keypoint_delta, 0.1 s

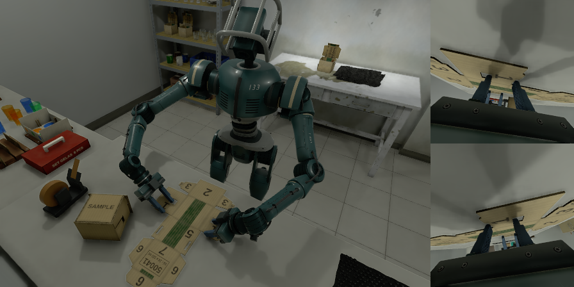R -187 767 594, 62 70 -35, 49 0 87, 45. L -10 767 496, -61 71 35, -50 0 -87, 45. Base. Camera 782, 0 62 79, 100 0 0

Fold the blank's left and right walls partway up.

R502500498499505508492505496 L497500500507504504500504493 B500500500
